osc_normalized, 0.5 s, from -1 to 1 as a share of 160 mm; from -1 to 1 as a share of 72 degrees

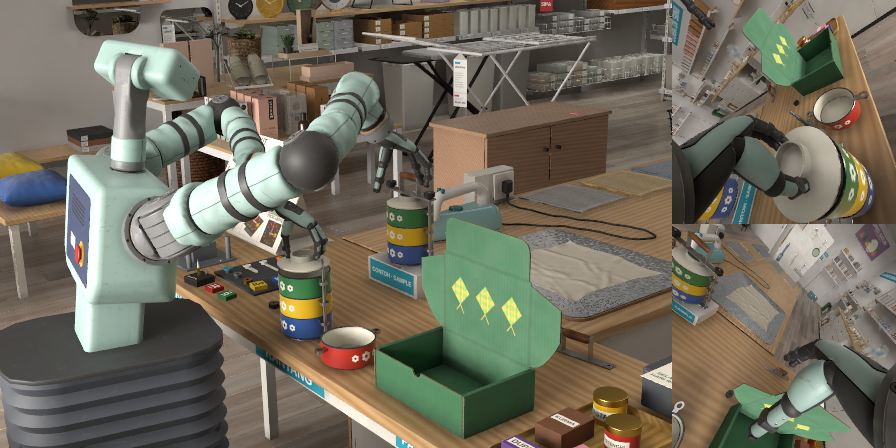R 519 -221 364, 0 0 -100, 100 0 0, 81, tips 13 -10 103, 18 89 104, 3 90 105. L 399 0 180, 3 2 -100, -77 64 -1, 47, tips 13 -8 104, 18 -68 105, 3 -69 105. Base. Camera -285 -1750 812, 38 88 -29, 91 -41 -4

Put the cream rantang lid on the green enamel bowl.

[0.002, 0.000, -0.001, 0.000, 0.000, 0.000, -1.00, 0.000, 0.000, 0.000, 0.000, 0.000, 0.000, 0.000, 0.000, 0.000, 0.008, -0.005, -0.005, 0.000, 0.000, 0.000, 0.19, 0.000, 0.000, 0.000, 0.000, 0.000, 0.000, 0.000, 0.000, 0.000, 0.000, 0.000, 0.000]
